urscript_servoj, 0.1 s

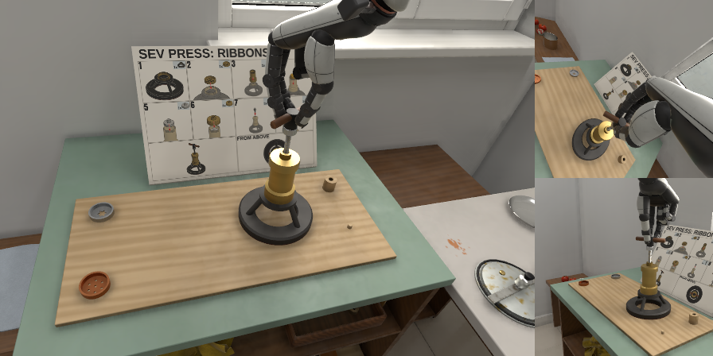R joints 19 30 78 17 53 -67, 763 -133 272, -1 0 -100, 95 32 -1, 16, tips 22 45 177, 34 82 178, 8 83 178, -14 61 80, -31 59 72. Torso joints 531. Camera 343 163 559, 64 -40 -65, -46 -88 10
servoj([0.3237, 0.5311, 1.3592, 0.2902, 0.9219, -1.1777])
rq_move(224)
set_thumb([0.022, 0.045, 0.177])
set_index([0.034, 0.082, 0.178])
set_middle([0.008, 0.083, 0.178])
set_ring([-0.014, 0.061, 0.080])
set_little([-0.031, 0.059, 0.072])
set_torso([0.531])

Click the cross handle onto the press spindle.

servoj([0.3242, 0.5315, 1.3560, 0.2871, 0.9254, -1.1766])
rq_move(221)
set_thumb([0.022, 0.044, 0.176])
set_index([0.034, 0.083, 0.178])
set_middle([0.008, 0.084, 0.178])
set_ring([-0.015, 0.061, 0.080])
set_little([-0.030, 0.059, 0.073])
